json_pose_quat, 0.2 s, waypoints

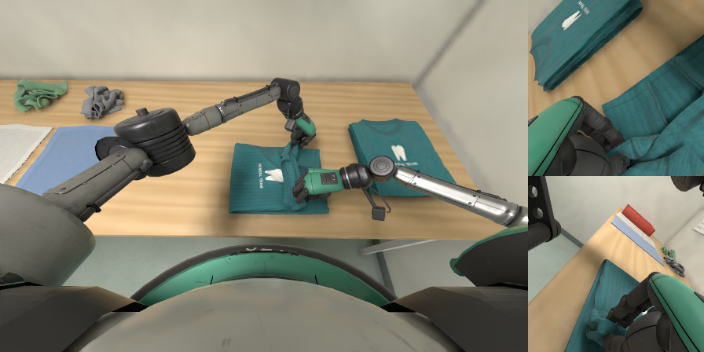R 296 -113 854, 0 33 -95, 2 94 33, 4, tips 13 34 125, 21 53 126, 4 53 126, -13 48 121, -27 49 109. L 504 -117 854, 0 20 -98, 0 98 20, 1, tips 15 -37 125, 21 -53 126, 3 -52 125, -13 -47 122, -27 -49 109. Base. Head 0 57. Camera 93 0 1356, 49 0 -87, 0 -100 0
{"right": {"position": [0.296, -0.113, 0.854], "rotation": [0.001, -0.008, -0.986, -0.166], "gripper": 0.004, "thumb": [0.013, 0.034, 0.125], "index": [0.021, 0.053, 0.126], "middle": [0.004, 0.053, 0.126], "ring": [-0.013, 0.048, 0.121], "little": [-0.027, 0.049, 0.109]}, "left": {"position": [0.504, -0.117, 0.854], "rotation": [0.002, 0.001, 0.995, 0.099], "gripper": 0.001, "thumb": [0.015, -0.037, 0.125], "index": [0.021, -0.053, 0.126], "middle": [0.003, -0.052, 0.125], "ring": [-0.013, -0.047, 0.122], "little": [-0.027, -0.049, 0.109]}, "base": [0.000, 0.000, 0.000], "head": [0.001, 1.000]}

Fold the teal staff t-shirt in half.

{"right": {"position": [0.295, -0.118, 0.847], "rotation": [0.002, -0.008, -0.986, -0.164], "gripper": 0.000, "thumb": [0.016, 0.049, 0.120], "index": [0.020, 0.043, 0.123], "middle": [0.004, 0.048, 0.124], "ring": [-0.013, 0.048, 0.122], "little": [-0.028, 0.050, 0.109]}, "left": {"position": [0.504, -0.121, 0.847], "rotation": [0.003, 0.000, 0.995, 0.099], "gripper": 0.000, "thumb": [0.016, -0.054, 0.120], "index": [0.020, -0.045, 0.123], "middle": [0.004, -0.049, 0.123], "little": [-0.027, -0.050, 0.110]}, "base": [0.000, 0.001, 0.000], "head": [0.001, 0.993]}
